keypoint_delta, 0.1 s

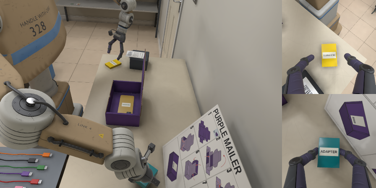R 58 664 328, 26 91 33, 80 0 -60, 49, tips 0 -33 146, 0 32 146. L -134 627 1080, -31 91 -29, -68 0 74, 83, tips 0 50 146, 0 -49 147. Base. Camera 702, 4 66 75, 100 -6 0

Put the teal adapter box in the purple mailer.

R500476500511499491488500509t500514497i500479495 L500500500497500503503500496t500500500i500500500 B500500500
